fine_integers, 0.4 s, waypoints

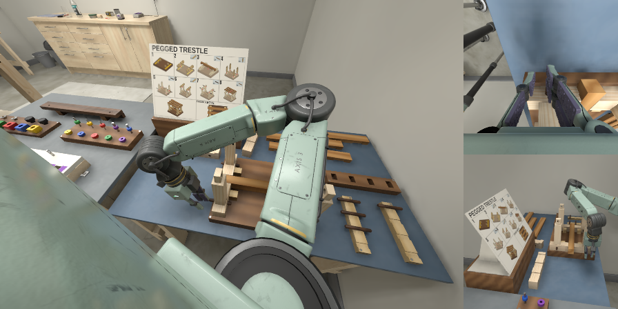R 363 253 65, 11 -29 -95, 93 36 0, 20. Base. Head 31 49. Camera 223 41 574, 56 34 -75, 52 -85 0
36302,25328,6492,16206,23697,-2531,1979,0,0,0,5480,8492

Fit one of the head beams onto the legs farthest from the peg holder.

36633,25114,7068,16207,23684,-2556,1979,-4,1,0,5471,8492
